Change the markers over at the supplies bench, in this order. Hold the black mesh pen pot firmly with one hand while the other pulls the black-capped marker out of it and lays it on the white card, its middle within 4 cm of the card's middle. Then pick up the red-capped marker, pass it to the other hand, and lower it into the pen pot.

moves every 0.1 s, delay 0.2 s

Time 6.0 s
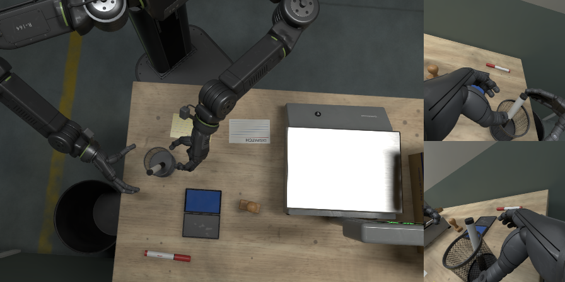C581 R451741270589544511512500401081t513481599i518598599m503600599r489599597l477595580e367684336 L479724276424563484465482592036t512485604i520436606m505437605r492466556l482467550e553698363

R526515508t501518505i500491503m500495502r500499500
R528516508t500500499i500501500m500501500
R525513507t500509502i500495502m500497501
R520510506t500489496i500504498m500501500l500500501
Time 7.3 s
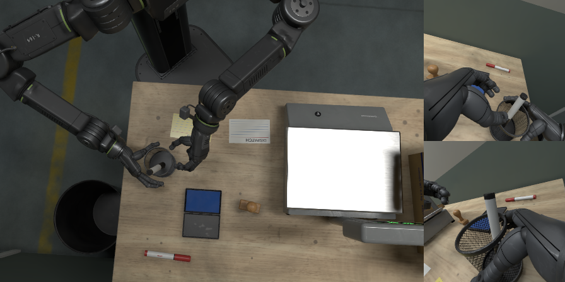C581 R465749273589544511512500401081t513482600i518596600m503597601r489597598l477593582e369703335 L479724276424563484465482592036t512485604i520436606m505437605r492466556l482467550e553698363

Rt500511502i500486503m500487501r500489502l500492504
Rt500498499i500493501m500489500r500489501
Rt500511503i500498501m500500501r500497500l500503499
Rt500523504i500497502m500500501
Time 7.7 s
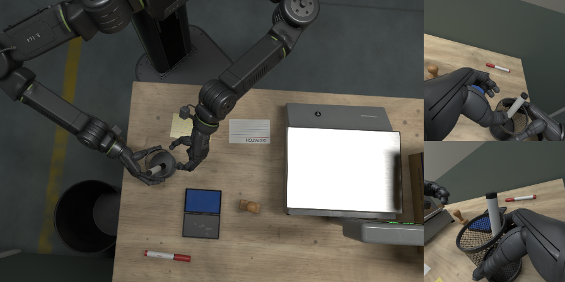C581 R465749273589544511512500401078t513492604i517583605m503582605r490582602l476579590e369703335 L479724276424563484465482592036t512485604i520436606m505437605r492466556l482467550e553698363

Rt501535503i500488503m500498501
Rt501530502i499481504m500493500r500496501
Rt500527501i499478504m500490500r500492501l500501500
hold
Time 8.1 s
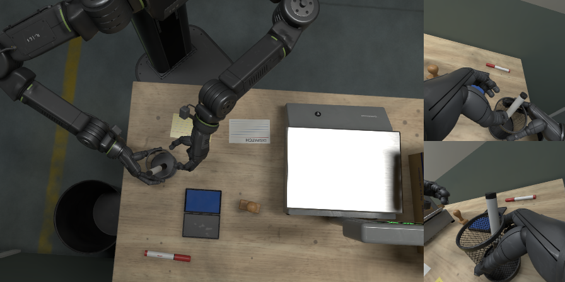C581 R464749273589544511512500401075t513499606i518588604m503585606r489584602l477582589e369703335 L479724276424563484465482592036t512485604i520436606m505437605r492466556l482467550e553698363

hold
hold
hold
hold
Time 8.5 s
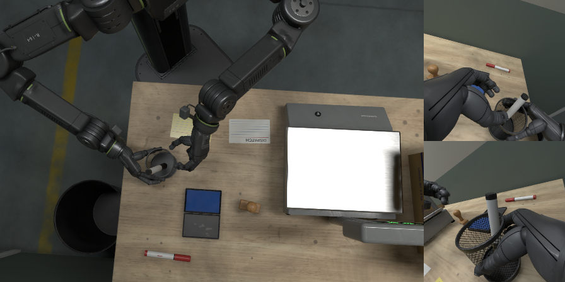C581 R465749273589544511512500401075t513497605i517585605m503583606r489581602l477583589e369703335 L479724276424563484465482592036t512485604i520436606m505437605r492466556l482467550e553698363

hold
hold
R501499502
R502499504
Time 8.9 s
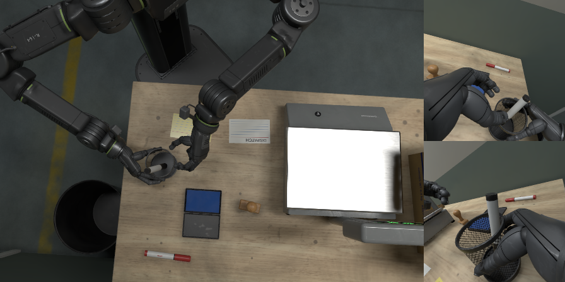C581 R465749273589544511512500401075t513497605i517585605m503583606r489581602l477583589e369703335 L479724276424563484465482592036t512485604i520436606m505437605r492466556l482467550e553698363

R504499506
R506499509
R508499512
R510499514
R510499515
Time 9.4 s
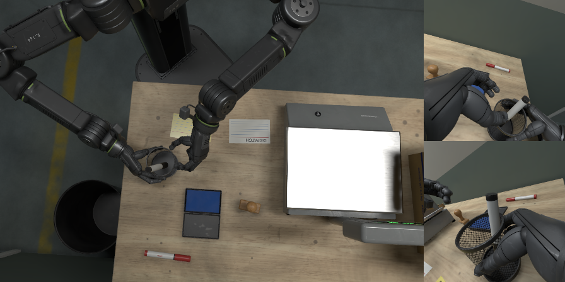C581 R466749275589544511512500401075t513497605i517585605m503583606r489581602l477583589e369706337 L479724276424563484465482592036t512485604i520436606m505437605r492466556l482467550e553698363

R509499513500500500500
R506499510
hold
hold
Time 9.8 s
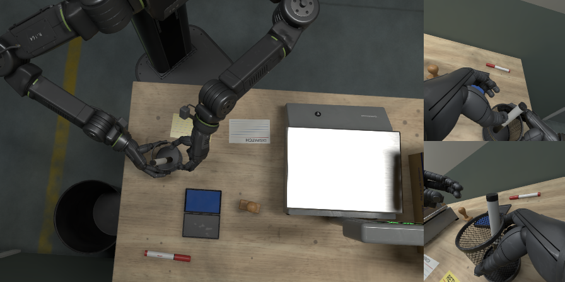C581 R469749279589544510512500401075t513497605i517585605m503583606r489581602l477583589e369711341 L479724276424563484465482592036t512485604i520436606m505437605r492466556l482467550e553698363

R501499502
hold
hold
hold
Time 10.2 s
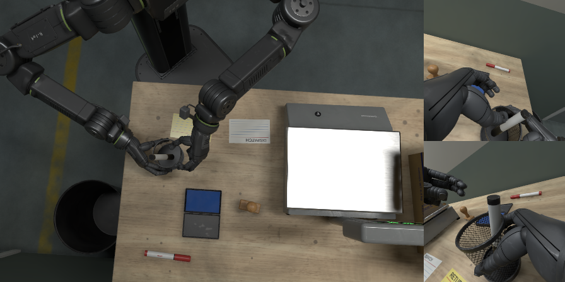C581 R470749280589544510512500401075t513497605i517585605m503583606r489581602l477583589e369712341 L479724276424563484465482592036t512485604i520436606m505437605r492466556l482467550e553698363

L496501503498501499500t500499500i500501500m500501500
L490503504497501497500
L481508505494502493500
L475512506492502491500
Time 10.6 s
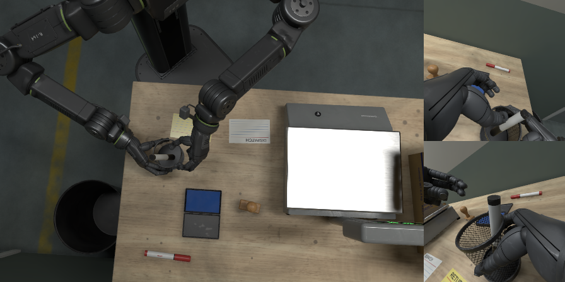C581 R470749280589544511512500401075t513497605i517585605m503583606r489581602l477583589e369712341 L478724276425564483466484593035t512484604i520437606m505437605r492466556l482467550e553698363

L470517505491503490500
L470518504492503491500
Rt499526501i501482503r501495501 L474517502495502494500
L481515500497501496500
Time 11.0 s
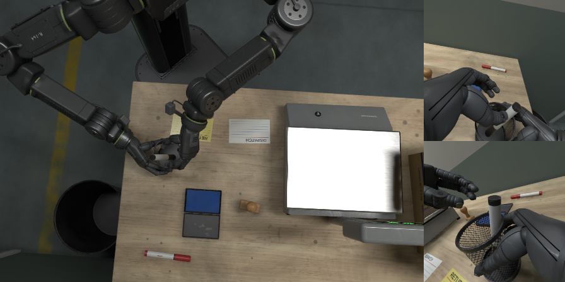C581 R470749280589544511512500401075t513497605i517585605m503583606r489581602l477583589e369712341 L469730277431570479468496595034t512484604i520437606m505437605r492466556l482467550e547700360

L489510500
L494506500
L498502501
hold
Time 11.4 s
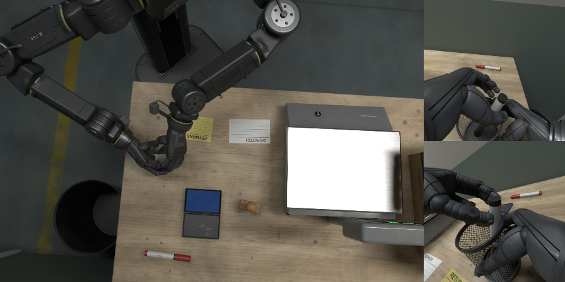C581 R470749280589544511512500401075t512497605i518585606m504583606r490581603l477583589e369712341 L464734277434572478468500595034t512484604i520437606m505437605r492466556l482467550e543702359

hold
hold
Rt501527502i499483503m499493500 L500500502t500495500i500506500m500505500
L500502502
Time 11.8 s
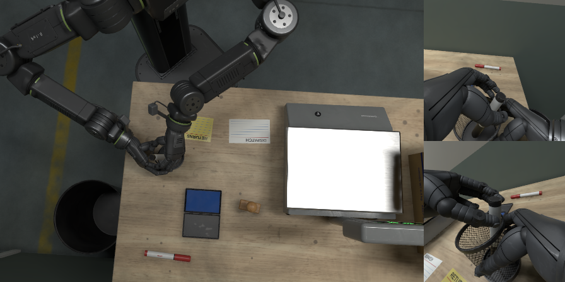C581 R470749280589544511512500401075t512497605i518585606m504583606r490581603l477583589e369712341 L463734277434572478468500595034t512484604i520437606m505437605r492466556l482467550e542702359

Lt500495500i500506500m500505500
Lt500496500i500506500m500505500
Lt500496500i500506500m500505500
Lt500496500i500506500m500505500
